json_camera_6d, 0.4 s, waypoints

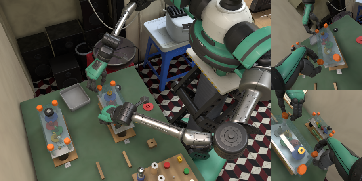R -166 -17 1235, 0 64 77, -70 55 -45, 27, tips 10 25 124, 24 67 125, 6 67 125, -10 40 60, -22 41 54. L -88 136 1109, -1 64 76, 66 58 -48, 24, tips 16 -31 123, 19 -75 126, 6 -66 125, -10 -40 64, -21 -40 57. Base. Camera 1085, 0 -63 -77
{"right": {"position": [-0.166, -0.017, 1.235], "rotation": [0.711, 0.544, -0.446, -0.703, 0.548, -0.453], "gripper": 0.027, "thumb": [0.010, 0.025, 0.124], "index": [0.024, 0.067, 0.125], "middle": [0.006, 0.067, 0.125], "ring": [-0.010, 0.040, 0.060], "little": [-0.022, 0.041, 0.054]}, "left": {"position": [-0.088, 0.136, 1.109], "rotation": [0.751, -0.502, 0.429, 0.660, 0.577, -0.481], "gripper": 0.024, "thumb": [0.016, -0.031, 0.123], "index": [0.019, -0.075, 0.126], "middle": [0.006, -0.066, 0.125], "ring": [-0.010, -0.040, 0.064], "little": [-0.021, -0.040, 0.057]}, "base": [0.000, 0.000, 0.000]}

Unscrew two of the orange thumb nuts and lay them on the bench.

{"right": {"position": [-0.164, -0.016, 1.232], "rotation": [-0.087, 0.764, -0.639, -0.996, -0.071, 0.051], "gripper": 0.027, "thumb": [0.019, 0.026, 0.124], "index": [0.024, 0.067, 0.125], "middle": [0.006, 0.067, 0.125], "ring": [-0.010, 0.040, 0.063], "little": [-0.021, 0.039, 0.058]}, "left": {"position": [-0.082, 0.128, 1.114], "rotation": [0.983, 0.137, -0.121, -0.182, 0.762, -0.622], "gripper": 0.026, "thumb": [0.015, -0.026, 0.125], "index": [0.024, -0.065, 0.125], "middle": [0.007, -0.068, 0.125], "ring": [-0.010, -0.040, 0.066], "little": [-0.021, -0.039, 0.059]}, "base": [0.000, -0.001, -0.001]}
